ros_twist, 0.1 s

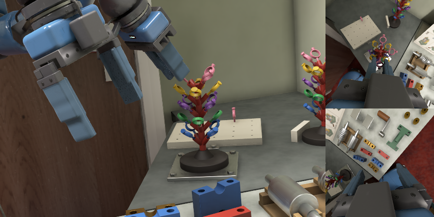R 433 -205 213, 34 1 -94, -46 -87 -18, 94. L 508 93 203, 45 35 -82, 62 -79 0, 22. Base. Camera 548 -781 350, -8 97 -24, 99 5 -11

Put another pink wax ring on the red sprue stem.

right_twist: {linear: {x: 0.000, y: 0.000, z: 0.000}, angular: {x: 0.00, y: 0.00, z: 0.00}}
right_gripper: {position: 0.094}
left_twist: {linear: {x: 0.015, y: 0.009, z: -0.022}, angular: {x: 0.00, y: 0.00, z: 0.00}}
left_gripper: {position: 0.021}
cmd_vel: {linear: {x: 0.000, y: 0.000}, angular: {z: 0.00}}
